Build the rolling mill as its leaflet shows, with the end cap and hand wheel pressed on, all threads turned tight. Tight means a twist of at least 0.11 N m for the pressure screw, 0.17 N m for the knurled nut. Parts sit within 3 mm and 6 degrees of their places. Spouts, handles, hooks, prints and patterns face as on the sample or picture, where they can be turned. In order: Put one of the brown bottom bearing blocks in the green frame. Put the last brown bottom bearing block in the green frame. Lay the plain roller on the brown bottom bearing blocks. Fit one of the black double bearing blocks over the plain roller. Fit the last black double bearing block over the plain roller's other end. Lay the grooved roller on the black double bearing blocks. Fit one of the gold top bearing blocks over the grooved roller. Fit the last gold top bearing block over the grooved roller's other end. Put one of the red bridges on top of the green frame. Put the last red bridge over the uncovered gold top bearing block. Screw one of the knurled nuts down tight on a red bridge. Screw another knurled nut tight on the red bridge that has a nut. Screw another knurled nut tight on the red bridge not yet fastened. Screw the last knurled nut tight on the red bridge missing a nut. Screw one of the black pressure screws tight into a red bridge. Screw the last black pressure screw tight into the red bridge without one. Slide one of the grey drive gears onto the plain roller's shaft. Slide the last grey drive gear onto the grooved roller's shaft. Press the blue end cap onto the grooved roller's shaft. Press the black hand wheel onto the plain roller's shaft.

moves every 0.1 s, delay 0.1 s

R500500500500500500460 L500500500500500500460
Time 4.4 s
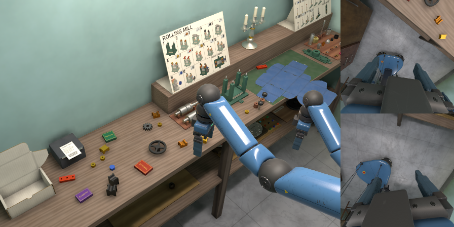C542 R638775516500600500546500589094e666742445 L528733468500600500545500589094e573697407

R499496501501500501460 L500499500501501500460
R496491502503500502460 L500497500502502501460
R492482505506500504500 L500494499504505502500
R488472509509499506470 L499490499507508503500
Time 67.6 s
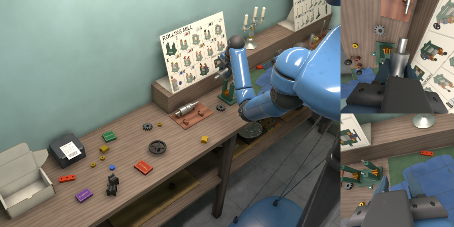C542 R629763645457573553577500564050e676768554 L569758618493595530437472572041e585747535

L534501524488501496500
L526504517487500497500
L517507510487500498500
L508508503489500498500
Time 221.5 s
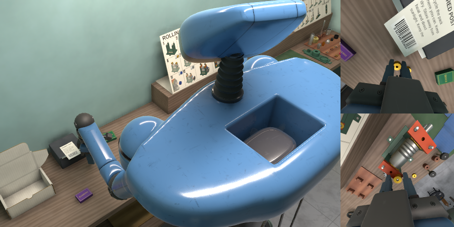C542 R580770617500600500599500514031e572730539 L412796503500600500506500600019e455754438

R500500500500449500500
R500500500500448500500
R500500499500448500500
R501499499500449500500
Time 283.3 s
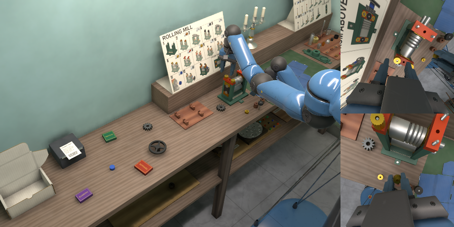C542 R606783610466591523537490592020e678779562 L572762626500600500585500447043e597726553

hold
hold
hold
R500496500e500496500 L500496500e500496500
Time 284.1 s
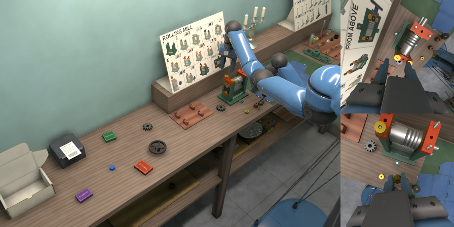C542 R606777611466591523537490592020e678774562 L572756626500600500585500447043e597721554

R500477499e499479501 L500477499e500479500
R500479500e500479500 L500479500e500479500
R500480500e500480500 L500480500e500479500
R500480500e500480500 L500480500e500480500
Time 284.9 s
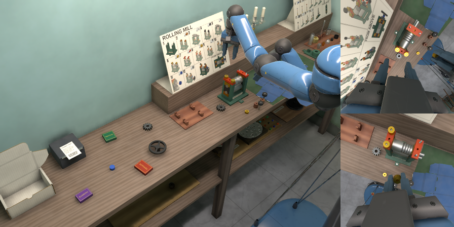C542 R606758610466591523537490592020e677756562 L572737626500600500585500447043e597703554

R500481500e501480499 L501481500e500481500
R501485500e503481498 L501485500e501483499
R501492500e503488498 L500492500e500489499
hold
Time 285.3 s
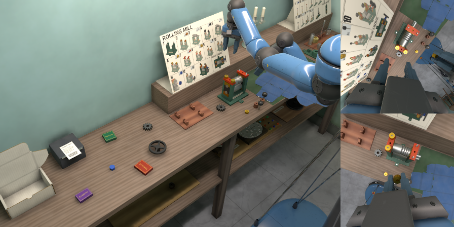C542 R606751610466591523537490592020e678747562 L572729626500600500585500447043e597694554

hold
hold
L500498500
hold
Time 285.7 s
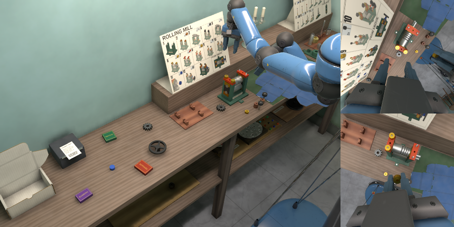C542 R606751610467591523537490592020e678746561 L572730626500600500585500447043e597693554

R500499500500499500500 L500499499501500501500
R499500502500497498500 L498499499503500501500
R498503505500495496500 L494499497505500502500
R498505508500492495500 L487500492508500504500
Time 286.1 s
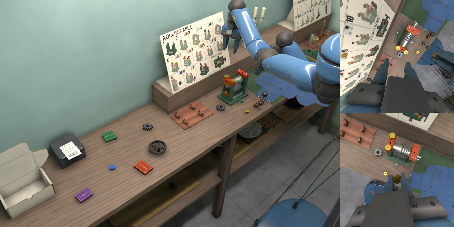C542 R606751611468592522534489594020e677746562 L571729626499600503585503447043e597695553

R497507511501488493500 L479500486510500506500
R496508513501486492500 L472499480510500507500
R495508514500485491500 L466499476509500507500
R495508514500485491500 L462500472507500506500
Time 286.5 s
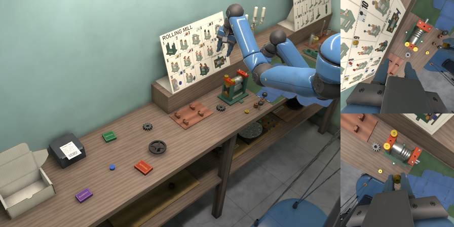C542 R604755617474595517514486598020e674743566 L561729619489598517583518448043e595708545

R496509514500485492500 L461500470505500505500
R496509515500484492500 L461499470505500505500
R496508515499484492500 L463499472505500505500
R496508514498485493500 L468499476504500504500
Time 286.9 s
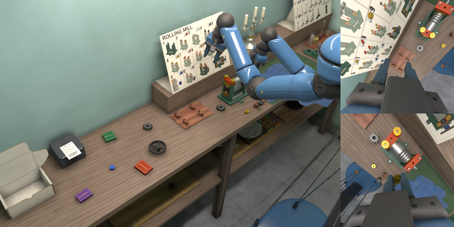C542 R602759623484598511488487598020e668739572 L543729606482595526582530450043e589718535

R496508513497485493500 L476499481503500503500
R497508514497484492500 L484499488503500503500
R497507513497485493500 L492499494
R497506512497487494500 L497500497
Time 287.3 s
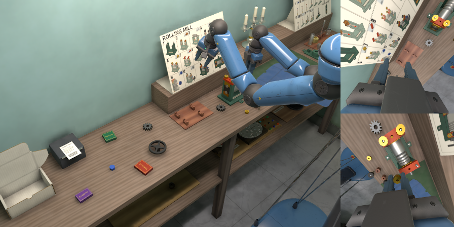C542 R600763629494600503464495593020e663732578 L534729598477592531580536452043e585722528

R498505509498490496500
R498503506499493498500
R499501503500496499500
L501499500
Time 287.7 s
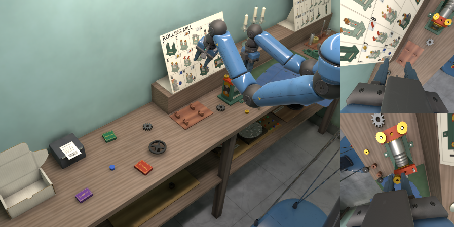C542 R599765633499600500451500587020e659727583 L533729598477592531580536452043e584722528

R500500499500500500500
hold
hold
R501501501
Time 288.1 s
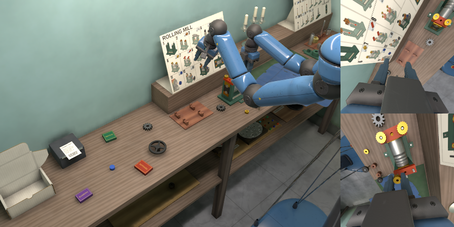C542 R599765633500600500450500587020e659727583 L533729598477592531580536452043e584722528

R501503501
R501505500
R501506500500500499500
R501506500
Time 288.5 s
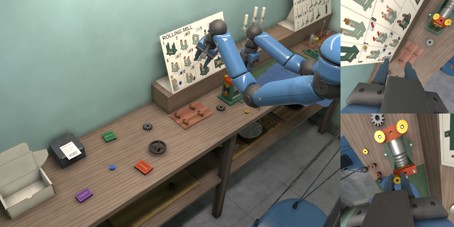C542 R600767633500600500450500587020e659727583 L533729598477592531580536452043e584722528

R500505500
R500505500
R500503500
R500502500
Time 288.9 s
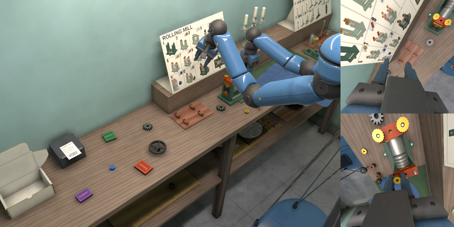C542 R600769633501600500450500587020e659727583 L533729598477592531580536452043e584722528

hold
hold
R500502500500521500500
R500502500500542500500
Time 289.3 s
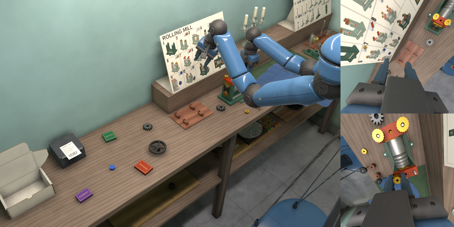C542 R600769633501600500454500589020e659727583 L533729598477592531580536452043e584722528

R500502500500549500500 L500500500
R500502499500550500500
R500502499500551500500
R500502499500550500500
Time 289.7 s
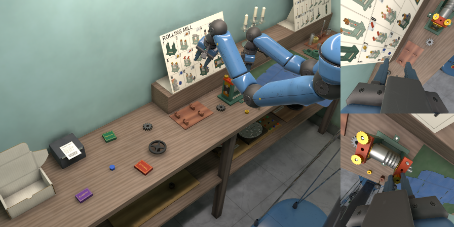C542 R600769633500600500526500596020e659727583 L533729598477592531580536452043e585722528

R500502499500550500500
R500502499500550500500
R500502499500550499500
R500501499500550499500
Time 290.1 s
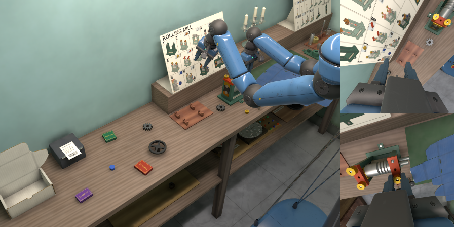C542 R600769633500600500586500552020e659727583 L534729598477592531580536452043e584722528

R500501499500550500500
R500501499500550500500
R500501499500551499500
R500501499500551499500
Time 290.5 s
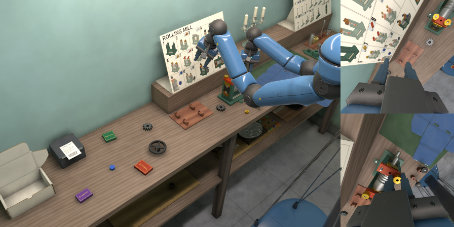C542 R600769633500600500598500478020e659727583 L533729598477592531580536452043e584722528

R500501499500550499500
R500501499500549500500
R500501499500550500500
R500501499500550499500
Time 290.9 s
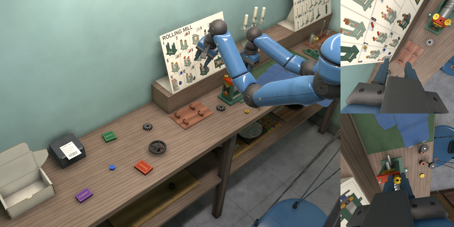C542 R600769633500600500556500417020e659727583 L533729598477592531580536452043e584722528

R500501499500550500500
R499501499500550500500
R499501499500550500500
R500501499500546500500
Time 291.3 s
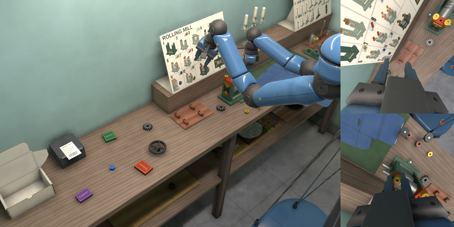C542 R600769633500600500482500402020e659727583 L534729598477592531580536452043e584722528

R500501500500528500500
R500501500500510500500
hold
hold
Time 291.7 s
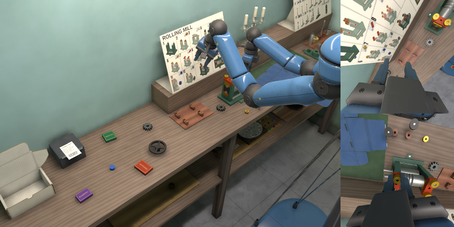C542 R600770633500600500450500414020e659727583 L533729598477592531580536452043e584722528

R499501499500499500511
hold
hold
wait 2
R500500500
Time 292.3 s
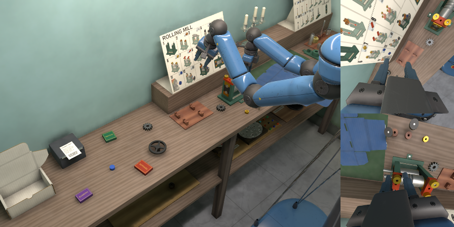C542 R599770633500600500450500413031e659727583 L533729598477592531580536452043e585722528

R501499500500496500500
R501499500500478500500
R500500500500459500500
R500500500500451500500
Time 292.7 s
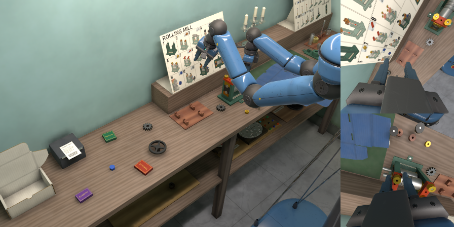C542 R600770633500600500472500404031e659727583 L533729598477592531580536452043e584722528

R500499500499449500500
R500499500499448500500
R500499500500449500500
R501500500500449501500
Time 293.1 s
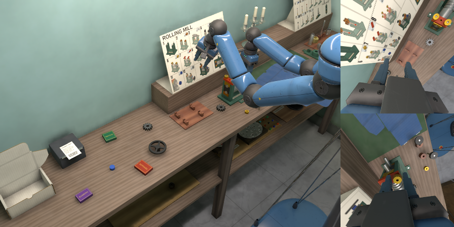C542 R599770633501600499548499412031e659727583 L533729598477592531580536452043e584722528

R501500500500448501500
R500499500500448500500
R500499499500449500500
R500500499500449500500
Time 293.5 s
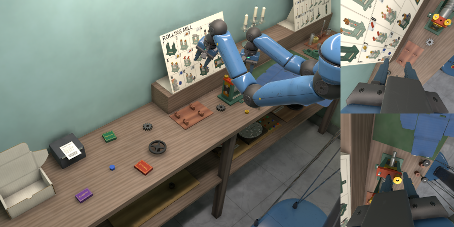C542 R600770633500600500596500472031e659727583 L533729598477592531580536452043e584722528

R500500500500449500500
R500499500500449500500
R500499500500449500500
R500500500500448500500
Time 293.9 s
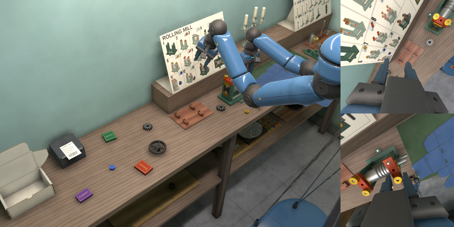C542 R599770633500600500588500548031e659727583 L533729598477592531580536452043e584722528

R500500500500448500500
R501499500500449500500
R501499500500449500500
R500500499499449500500
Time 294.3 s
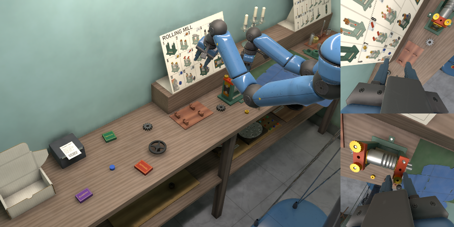C542 R600770633500600500527500596031e659727583 L533729598477592531580536452043e584722528

R500500499499449500500
R500499500500449500500
R500499500500448500500
R500499500500448501500
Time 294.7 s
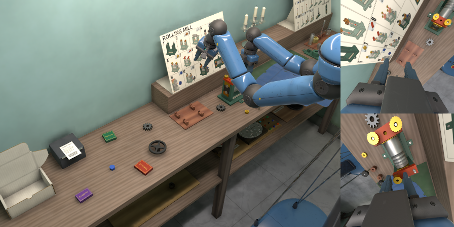C542 R599770633501600499451501587031e659727583 L533729598477592531580536452043e584722528

R500500500500449501500
R501500500500449500500
R501500500500449500500
R500500499500449500500
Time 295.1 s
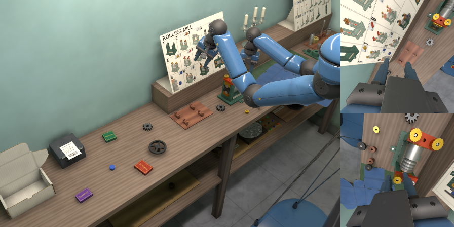C542 R600770633500600500404501526031e659727583 L533729598477592531580536452043e584722528

R500499499500448500500
R500499500500448501500
R500499500500452501500
R500500500500471500500
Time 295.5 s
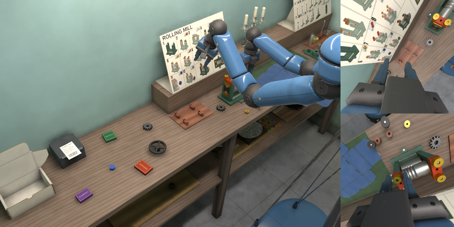C542 R600770633500600500413500450031e659727583 L533729598477592531580536452043e584722528

R500500500500490500500
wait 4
R501499500
hold
R501500500
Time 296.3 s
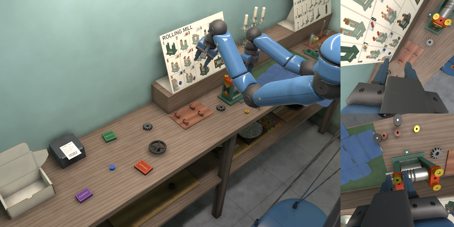C542 R600769633500600500423500436031e659727583 L533729598477592531580536452043e584722528

hold
hold
hold
R500499500500500500468
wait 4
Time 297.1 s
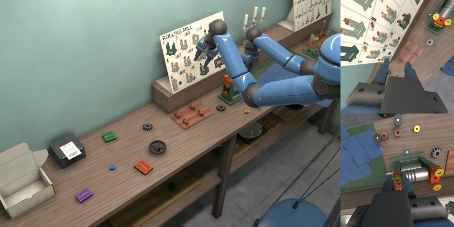C542 R600769633500600500423500436020e659727583 L533729598477592531580536452043e584722528

hold
R501500500500512500500
R501500500500533500500
R501500500500547499500
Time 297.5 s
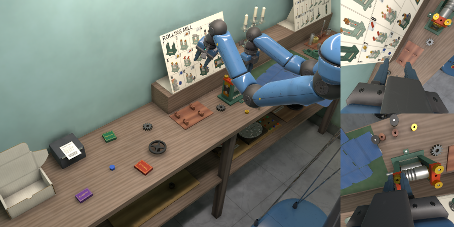C542 R600769633500600500414500448019e659727583 L533729598477592531580536452043e584722528

R500500500500551499500
R500500500500551500500
R501500500500551500500
R501500500500552499500
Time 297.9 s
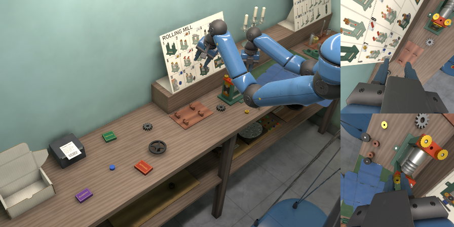C542 R600769633500600499403500523019e659727583 L533729598477592531580536452043e584722528

R501500500500552499500
R501500500500551499500
R501500500500551499500
R501500500500551499500
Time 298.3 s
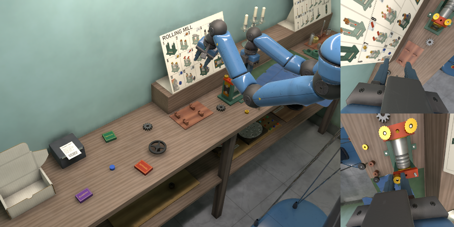C542 R600770633500600499448500585019e659727583 L533729598477592531580536452043e584722528

R501500500500551499500
R500500500500552499500
R500499500500552499500
R501499500500551500500
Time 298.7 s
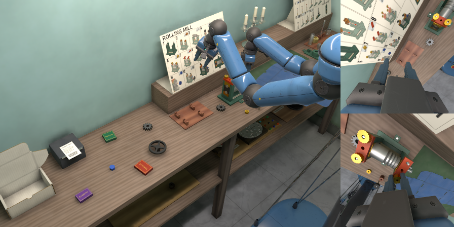C542 R600770633500600500524500597019e659727583 L533729598477592531580536452043e584722528

R501499500500551500500
R501499500500552499500
R501499500500552500500
R501499500500551500500
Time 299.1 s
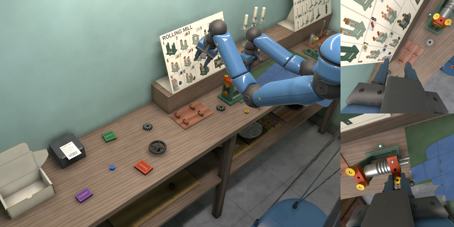C542 R600770633500600500586500551019e659727583 L533729598477592531580536452043e584722528

R501499500500551499500
R501499500500551499500
R501499500500551500500
R501499500500552499500
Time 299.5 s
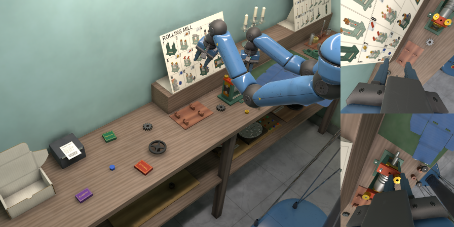C542 R600770633500600499597500476019e659727583 L533729598477592531580536452043e584722528

R501499500500552499500
R501499500501551499500
R501499500500551499500
R501499500500552499500
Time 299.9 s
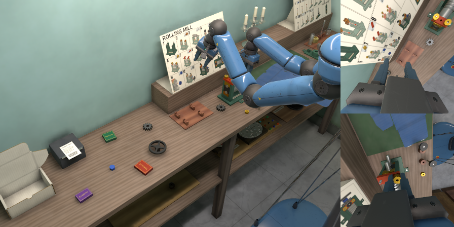C542 R600770633500600500551500414019e659727583 L533729598477592531580536452043e584722528

R501499500500552499500
R501499500500551499500
R501499500500551499500
R501499500500540499500
